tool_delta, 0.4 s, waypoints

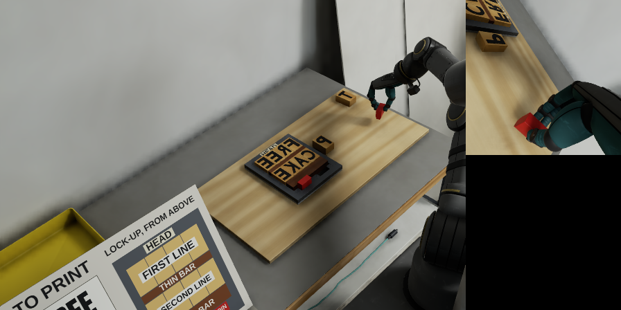R 314 1008 1274, 0 100 0, -87 0 50, 11, tips 12 26 105, 18 49 106, 4 51 105. Base. Camera 1082, -6 67 74, 100 9 0

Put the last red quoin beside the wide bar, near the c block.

R647533488499508520489t502515495i499490497m500496498
